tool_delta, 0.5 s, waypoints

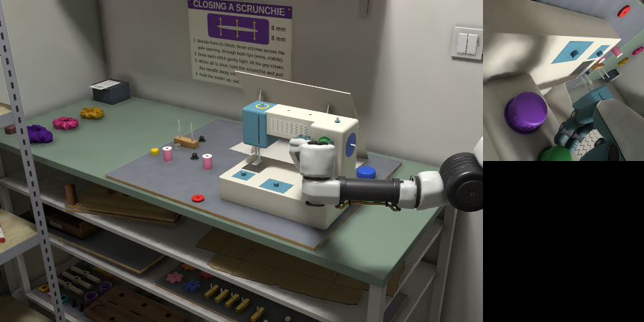R 187 558 1271, 55 -1 83, -72 50 48, 34, tips 15 23 124, 23 72 125, 6 71 125, -10 40 66, -22 39 60. Base. Camera 1570, -1 42 91, 100 2 0

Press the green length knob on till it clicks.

R500501500499501500493t500501500i500498500m500492500r500499499l501500499 B500500500
